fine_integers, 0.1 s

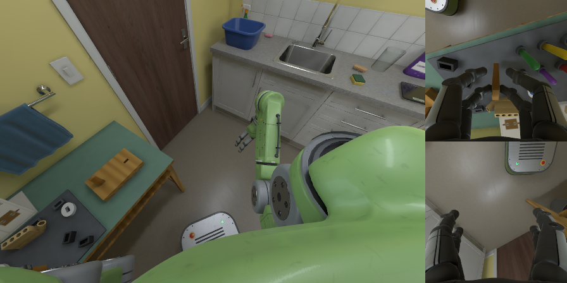R 380 -341 219, 0 0 -100, 0 100 0, 126, tips 18 -74 147, 18 74 147, -18 74 147, -18 -74 147. L 208 650 121, 16 6 -98, -34 94 0, 32, tips 18 24 146, 18 -24 147, -18 -13 147, -18 12 147. Base. Camera 97 -23 808, 51 -20 -84, -36 -93 0
38041,-34076,21884,-1,-31401,14,12610,1842,-7383,14668,1842,7364,14673,-1842,7365,14673,-1842,-7364,14674,20785,65008,12102,-5052,29272,484,3192,1842,2403,14645,1842,-2389,14650,-1842,-1300,14697,-1842,1221,14677,0,0,0

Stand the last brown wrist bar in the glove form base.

38054,-34109,21866,-1,-31408,-10,12610,1842,-7381,14669,1842,7362,14675,-1842,7362,14675,-1842,-7362,14675,23697,62715,13605,-3900,29446,370,3156,1842,2355,14661,1842,-2360,14658,-1842,-22,14206,-1842,64,14213,-7,-3,-1
